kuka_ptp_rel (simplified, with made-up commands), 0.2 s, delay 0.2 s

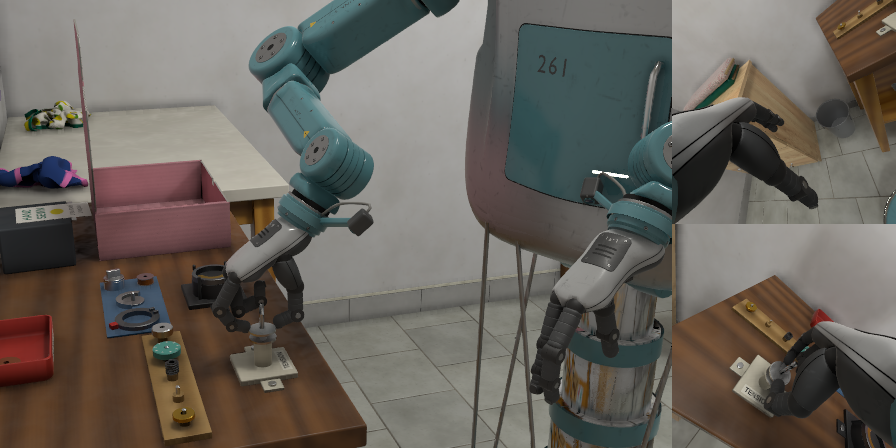R joints 43 50 -80 117 10 -79 101, 414 -229 850, 3 6 -100, 91 -40 0, 16, tips 17 25 107, 18 67 108, 6 45 64. L joints -4 25 -47 141 -19 -92 49, 280 119 899, 0 0 -100, -100 0 0, 96, tips 15 12 123, 21 -106 124, 4 -106 125. Torso joints 382. Camera 952 517 1306, -62 -71 -33, -75 66 0

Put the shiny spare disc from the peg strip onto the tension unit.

R: PTP_REL {A1 -0.06, A2 -0.04, A3 -0.02, A4 -0.14, A5 -0.07, A6 0.11, A7 0.02}
R: SET_thumb({thumb_x 0.5, thumb_y -4.5, thumb_z 1.9})
R: SET_index({index_x -1.0, index_y 6.0, index_z 2.0})
R: SET_middle({middle_x 0.0, middle_y 0.0, middle_z 1.8})
